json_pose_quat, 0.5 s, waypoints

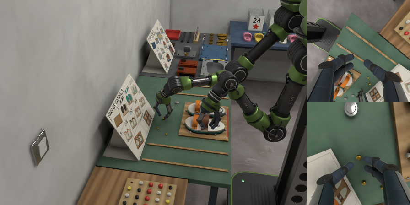R 698 -3 40, 0 0 -100, -97 26 0, 22, tips 0 -20 145, 12 19 146, -12 19 147. L 437 300 230, 0 0 -100, 86 51 0, 23, tips 0 20 145, 12 -19 147, -12 -19 146. Base. Camera 452 1485 1139, 16 -81 -56, -98 -20 0
{"right": {"position": [0.698, -0.003, 0.040], "rotation": [0.001, 0.609, -0.793, -0.002], "gripper": 0.022, "thumb": [0.000, -0.020, 0.145], "index": [0.012, 0.019, 0.146], "middle": [-0.012, 0.019, 0.147]}, "left": {"position": [0.437, 0.300, 0.230], "rotation": [0.000, 0.496, 0.868, 0.002], "gripper": 0.023, "thumb": [0.000, 0.020, 0.145], "index": [0.012, -0.019, 0.147], "middle": [-0.012, -0.019, 0.146]}, "base": [0.000, 0.000, 0.000]}

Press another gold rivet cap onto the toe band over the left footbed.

{"right": {"position": [0.698, -0.002, 0.022], "gripper": 0.023, "middle": [-0.012, 0.019, 0.146]}, "left": {"thumb": [0.000, 0.021, 0.145]}}
